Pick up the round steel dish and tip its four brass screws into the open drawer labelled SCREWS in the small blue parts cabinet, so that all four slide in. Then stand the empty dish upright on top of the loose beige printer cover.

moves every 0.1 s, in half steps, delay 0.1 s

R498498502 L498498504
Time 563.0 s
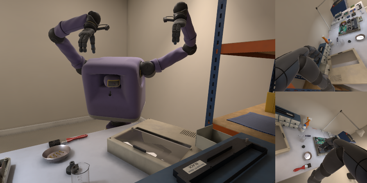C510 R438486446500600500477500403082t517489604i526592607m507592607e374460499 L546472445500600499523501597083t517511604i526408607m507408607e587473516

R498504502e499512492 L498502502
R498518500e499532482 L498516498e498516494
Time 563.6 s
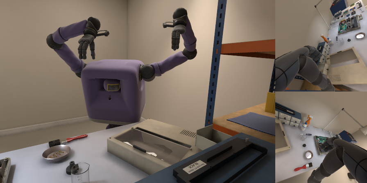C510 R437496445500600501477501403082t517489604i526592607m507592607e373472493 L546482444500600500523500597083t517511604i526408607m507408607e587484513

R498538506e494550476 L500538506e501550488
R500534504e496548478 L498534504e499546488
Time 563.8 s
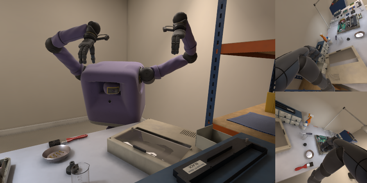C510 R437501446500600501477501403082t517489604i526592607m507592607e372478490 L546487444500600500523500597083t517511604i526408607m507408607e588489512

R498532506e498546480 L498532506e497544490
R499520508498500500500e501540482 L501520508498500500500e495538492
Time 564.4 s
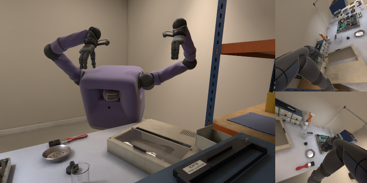C510 R437505447500600500477500403082t517489604i526592607m507592607e372485487 L546491446499600499523501597083t517511604i526408607m507408607e587497511

R498502500
hold
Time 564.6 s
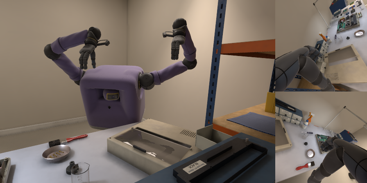C510 R437506446500600501477501403082t517489604i526592607m507592607e372485487 L546492445499600499523501597083t517511604i526408607m507408607e587497511

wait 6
L498498502
L502502500500498500500
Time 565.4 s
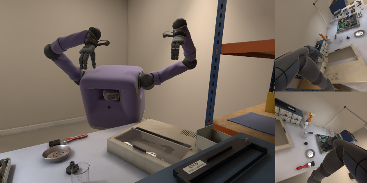C510 R437506446500600501477501403082t517489604i526592607m507592607e372485487 L546492445499600499523501597083t517511604i526408607m507408607e587497511

L506504498500496502500
L508508495498496504500e502508500
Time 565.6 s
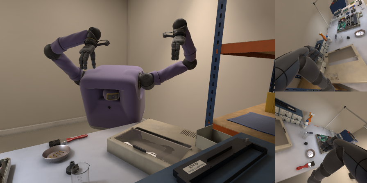C510 R437506446500600501477501403082t517489604i526592607m507592607e372485487 L547493445499600500521501598083t517511604i526408607m507408607e588498511

L509510491498494504500e504510502
L513514489498492504500e506512500
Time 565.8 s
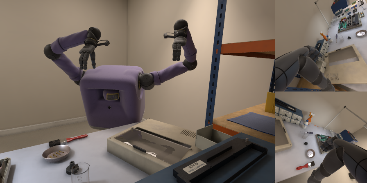C510 R437506446500600501477501403082t517489604i526592607m507592607e372485487 L548494443497600499519502598083t517511604i526408607m507408607e588499511

L515518487500492506500e508516497
L517522485500490506500e508520495
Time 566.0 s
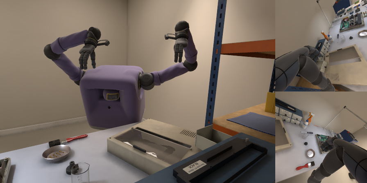C510 R437505447500600501477501403082t517489604i526592607m507592607e372485487 L549496442495600499516502599083t517511604i526408607m507408607e589501511

L516528479499490508500e508524495
L516530477499490508500e510526495
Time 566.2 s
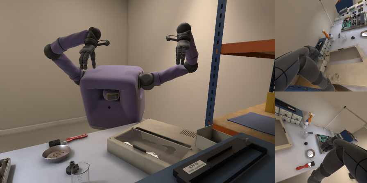C510 R437506446500600501477501403082t517489604i526592607m507592607e372485487 L551499439492600498512502599083t517511604i526408607m507408607e590504511

L516532477499488508500e510528493
L514536475499488508500e509530491
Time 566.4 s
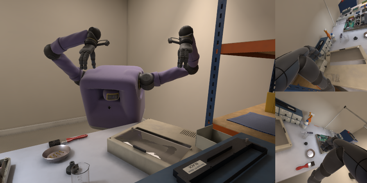C510 R437505447500600501477501403082t517489604i526592607m507592607e372485487 L553503436489599498508503600083t517511604i526408607m507408607e591507510

L512542471501490510500e507532487
L508544467501490510500e507534485
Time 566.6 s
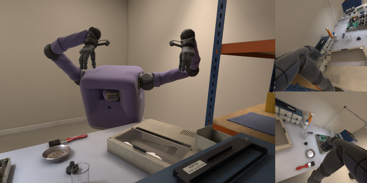C510 R437506446500600501477501403082t517489604i526592607m507592607e372485487 L554508433485599498504503600083t517511604i526408607m507408607e592511509

L501548466499492508500
L495548466499492508500
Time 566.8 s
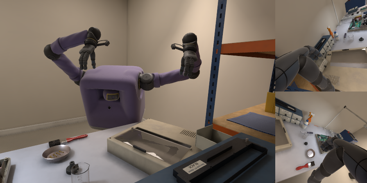C510 R437506446500600501477501403082t517489604i526592607m507592607e372485487 L554513429482598497501503600083t517511604i526408607m507408607e593514507

L491550467499494508500e504538476
L485552463499494508500e502540468
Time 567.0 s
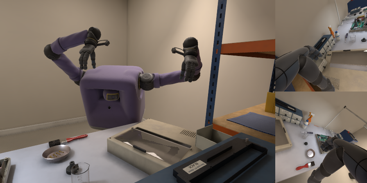C510 R437505447500600501477501403082t517489604i526592607m507592607e372485487 L553519425479598496499504600083t517511604i526408607m507408607e593518505

L475550462498496506500e499536466
L467550462498498504500e497534462
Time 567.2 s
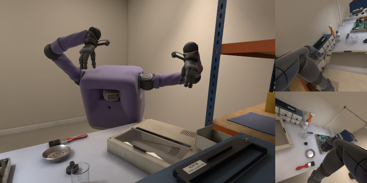C510 R437506446500600501477501403082t517489604i526592607m507592607e372485487 L551525420477597496497504600083t517511604i526408607m507408607e593521502

L461546465498500504500e495530458
L453546465498502502500e491528457
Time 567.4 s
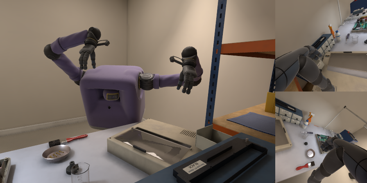C510 R437506446500600501477501403082t517489604i526592607m507592607e372485487 L547530416475597495497504600083t517511604i526408607m507408607e593525499

L447542466496504502500
L443540468496504500500
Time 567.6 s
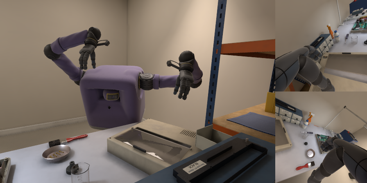C510 R437506446500600501477501403082t517489604i526592607m507592607e372485487 L541535412475597494498506600083t517511604i526408607m507408607e592527494

Re500502500 L438538471496506500500e485516455
L434534475494508498500e485510457
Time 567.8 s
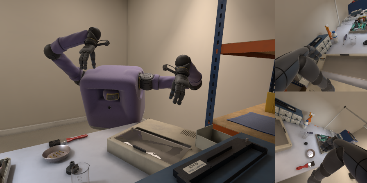C510 R437506446500600501477501403082t517489604i526592607m507592607e372485487 L535539409475597494500506600083t517511604i526408607m507408607e590529490

L428530477492510497500e483504455
L428530481494510496500e481500455
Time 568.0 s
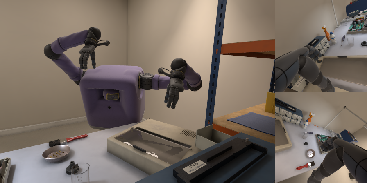C510 R437506446500600501477501403082t517489604i526592607m507592607e372485487 L527543406476597492504510599083t517511604i526408607m507408607e588530485

L433524485492510497500e479496457
L435522489492510495500e479496459
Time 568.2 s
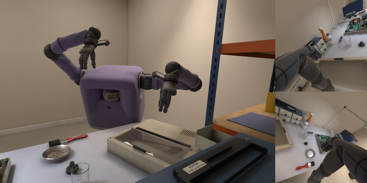C510 R437506446500600501477501403082t517489604i526592607m507592607e372485487 L520545404477597490508512599083t517511604i526408607m507408607e586529481

L437520493492510495500e479492463
L440516497492512495500e479484467
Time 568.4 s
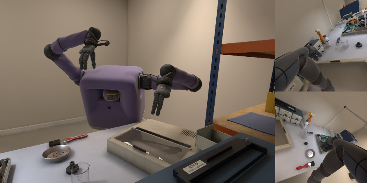C510 R437506446500600501477501403082t517489604i526592607m507592607e372485487 L513548402479597488512515598083t517511604i526408607m507408607e584528477

L444514500491512493500e477482468
L450514500491510493500e480488469
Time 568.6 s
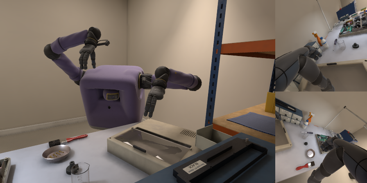C510 R437505447500600501477501403082t517489604i526592607m507592607e372485487 L507550402481597485517518597083t517511604i526408607m507408607e582526474

R498498502 L454514501493510492500e482486473
L458512503493510492500e480480475
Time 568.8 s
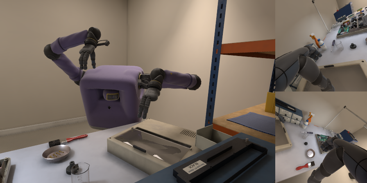C510 R437506446500600501477501403082t517489604i526592607m507592607e372485487 L502552402483597484522520596083t517511604i526408607m507408607e580525471

L464508507491510493500e483478481
L468508506491508493500e485480483
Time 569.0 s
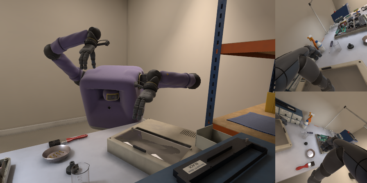C510 R437505447500600501477501403082t517489604i526592607m507592607e372485487 L498553402485597481526522594083t517511604i526408607m507408607e579522470

L472510504493508492500e485482483
L478508504496508494500e487484487
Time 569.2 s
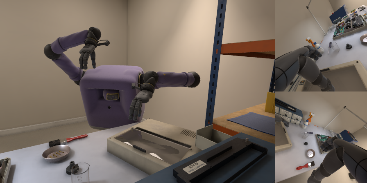C510 R437506446500600501477501403082t517489604i526592607m507592607e372485487 L496554402487597479529524593083t517511604i526408607m507408607e577520468

L482504505496506494500e489488489
L484502507496504496500e489484491
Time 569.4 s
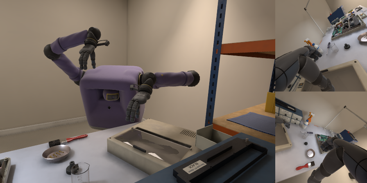C510 R437506446500600501477501403082t517489604i526592607m507592607e372485487 L494555403489597478532525592083t517511604i526408607m507408607e576519467

L486504507498504496500e489488491
L490500505498504496500e491490493
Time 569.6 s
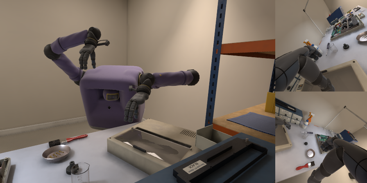C510 R437505447500600501477501403082t517489604i526592607m507592607e372485487 L492556403489597477534525591083t517511604i526408607m507408607e575517467

L494502502498502496500e496494494
L496498502
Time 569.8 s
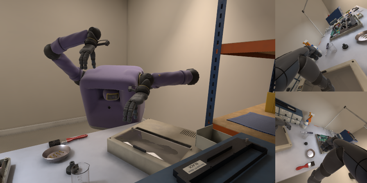C510 R437506446500600501477501403082t517489604i526592607m507592607e372485487 L492556403491597476535526590083t517511604i526408607m507408607e575517466

hold
hold
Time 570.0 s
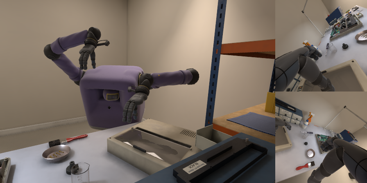C510 R437506446500600501477501403082t517489604i526592607m507592607e372485487 L492556403491597476535526590083t517511604i526408607m507408607e575516466

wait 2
L498498502
hold
L496496504
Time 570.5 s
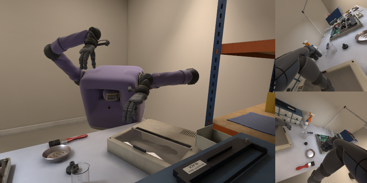C510 R437506446500600501477501403082t517489604i526592607m507592607e372485487 L492556403491597476535526590083t517511604i526408607m507408607e575516466

hold
hold
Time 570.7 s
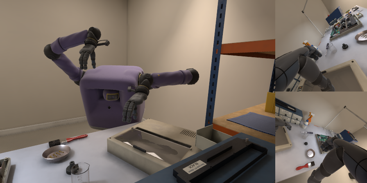C510 R437506446500600501477501403082t517489604i526592607m507592607e372485487 L491556403491597476535526590083t517511604i526408607m507408607e574516466

hold
L481496507496502502500t500492501i500508500m500508500
L461496511494504502500t500489501i500512500m500512500
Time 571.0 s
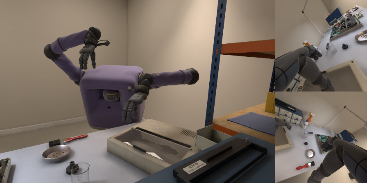C510 R437506446500600501477501403082t517489604i526592607m507592607e372485487 L491556403491597476535526590083t517511604i526408607m507408607e574516466

L439498515492504503500t500487501i500512500m500512500
L425500516490504503500t500488500i500512500m500512500
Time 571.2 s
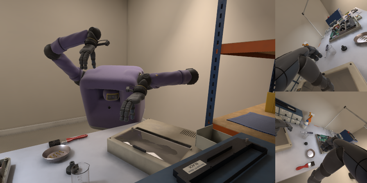C510 R437506446500600501477501403082t517489604i526592607m507592607e372485487 L486556405489596474536529589070t517502606i526417607m507417607e571516462

L413504521486504505500t500488500i500512500m500512500e438492451
L407508523484506507500t500487500i500512500m500512500e430498449
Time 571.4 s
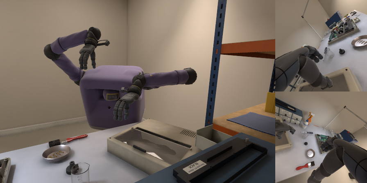C510 R437506446500600501477501403082t517489604i526592607m507592607e372485487 L477556406487595470537533587056t517495606i526424607m507424607e565515457

L403514523483508507500t500487500i500512500m500512500e424510448
L405518521483508507500t500489500i500511500m500511500e420520450
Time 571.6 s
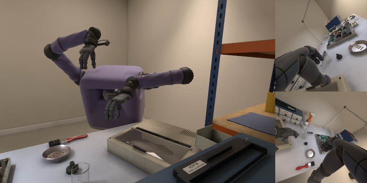C510 R437506447500600501477501403082t517489604i526592607m507592607e372485487 L467558408483592465538539584041t517488606i526431607m507431607e557515452

L405524521483508507500t501490498i500508498m500504499e414528452
L407528519484506507500t500499500i500504500m500504500e415530458
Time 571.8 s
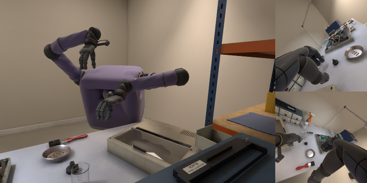C510 R437506446500600501477501403082t517489604i526592607m507592607e372485487 L456560411480589459539545580028t517481606i526438607m507438607e548518447

L411536515486506505500t500496499i500505498m500503499e411536465
L415542512488504505500t502480494i500517494m500509498e412540471
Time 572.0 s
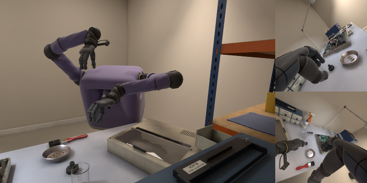C510 R437505446500600501477501403082t517489604i526592607m507592607e372485487 L446564412476586455540551577024t517479605i526440606m507440606e539521443

L424550506t500494499i500505499m500502500e420544478
L440546499t499505501i500497501m500497501e437540487
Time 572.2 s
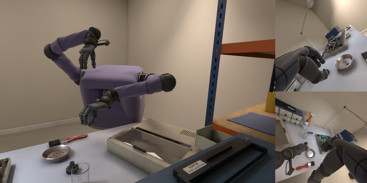C510 R437506446500600501477501403082t517489604i526592607m507592607e372485487 L437569413474584453540554574007t518469603i526447604m507447604e530526440

L462538495498502500500e457530493
L479528492t499508502
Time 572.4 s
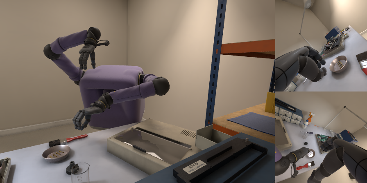C510 R437506446500600501477501403082t517489604i526592607m507592607e372485487 L431574413474584452540554574015t517474604i526444606m507444606e525529440

L491516493i500498501m500498501
L496506498
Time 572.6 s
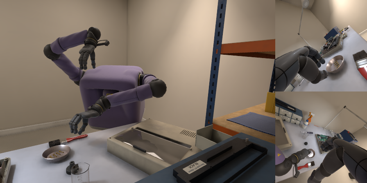C510 R437506446500600501477501403082t517489604i526592607m507592607e372485487 L429577412474584452540555573021t516478605i526441606m507441606e523531439

hold
L500498502
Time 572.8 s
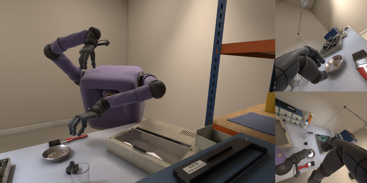C510 R437506447500600501477501403082t517489604i526592607m507592607e372485487 L429578412474584452540555573023t516479606i526440607m507440607e523531439

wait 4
L502496500
hold
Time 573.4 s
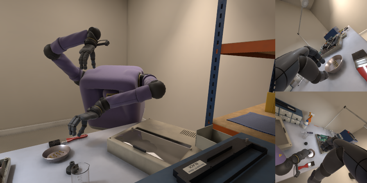C510 R437506447500600501477501403082t517489604i526592607m507592607e372485487 L429578412474584452540555573023t516479606i526440607m507440607e523531439

hold
hold
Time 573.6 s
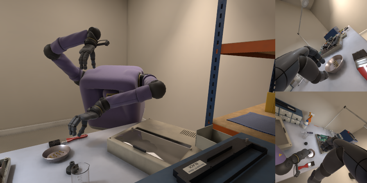C510 R437506447500600501477501403082t517489604i526592607m507592607e372485487 L429578411474584452540555573023t516479606i526440607m507440607e523531439

L488500505
L476506504
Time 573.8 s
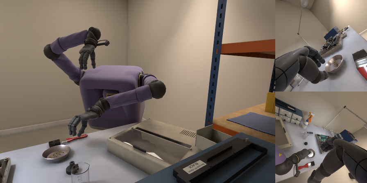C510 R437506447500600501477501403082t517489604i526592607m507592607e372485487 L428578411474584452540555573023t516479606i526440607m507440607e523531439

L474520498500498500500
L475530490
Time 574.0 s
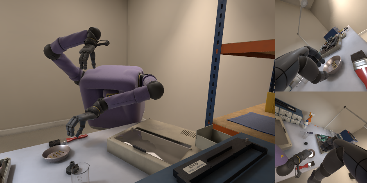C510 R437506447500600501477501403082t517489604i526592607m507592607e372485487 L425580411474584452540555574023t516479606i526440607m507440607e519533439

L481536483e474520500
L487532483
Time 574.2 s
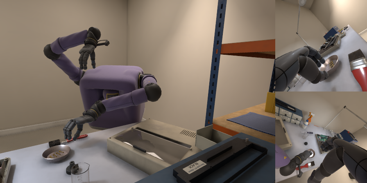C510 R437506446500600501477501403082t517489604i526592607m507592607e372485487 L423584409474584452540555574023t516479606i526440607m507440607e517536439

L491522489
L495514492
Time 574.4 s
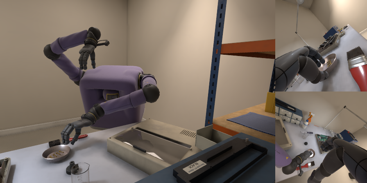C510 R437506446500600501477501403082t517489604i526592607m507592607e372485487 L422587408474584452540555574023t516479606i526440607m507440607e515537439

L498506496
L500504498
